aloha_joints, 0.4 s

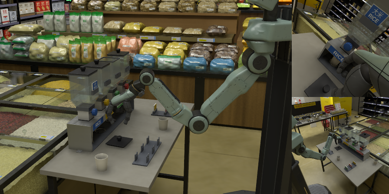R joints 17 35 105 -3 -99 4, 708 -179 841, 6 -1 -100, 92 -38 6, 44, tips 19 25 148, 31 88 150, 8 88 150, -13 48 80. Torso joints 424. Base. Camera 1031 1436 1512, -26 -91 -32, -96 28 -1
[0.292, 0.608, 1.828, -0.053, -1.727, 0.072, 0.39, 0.019, 0.025, 0.148, 0.031, 0.088, 0.150, 0.008, 0.088, 0.150, -0.013, 0.048, 0.080, 0.424, 0.000, 0.000, 0.000]

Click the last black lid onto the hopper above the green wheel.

[0.278, 0.572, 1.734, -0.076, -1.662, 0.098, 0.39, 0.019, 0.024, 0.148, 0.031, 0.088, 0.150, 0.008, 0.089, 0.150, -0.013, 0.049, 0.079, 0.424, 0.000, 0.000, 0.000]
